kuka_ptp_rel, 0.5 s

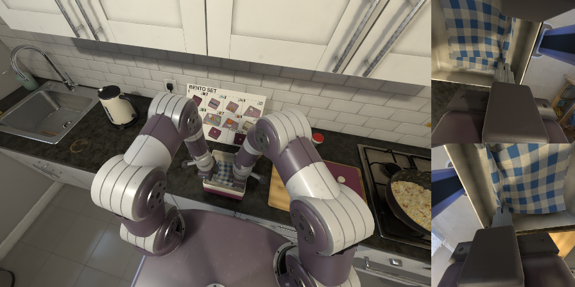R joints -34 31 36 100 -1 13 -57, 341 -2 74, 0 0 -100, 100 2 0, 2. L joints -5 10 62 97 51 16 -134, 338 118 81, 0 -21 -98, -100 0 0, 2. Torso joints 872. Base. Camera 13 19 828, 57 15 -81, 25 -97 0

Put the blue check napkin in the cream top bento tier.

R: PTP_REL {A1 0.09, A2 0.01, A3 0.02, A4 0.02, A5 0.15, A6 -0.04, A7 -0.24}
R: GRIP(29.9)
L: PTP_REL {A1 0.06, A2 -0.05, A3 0.09, A4 -0.02, A5 0.04, A6 0.07, A7 -0.10}
L: GRIP(30.3)
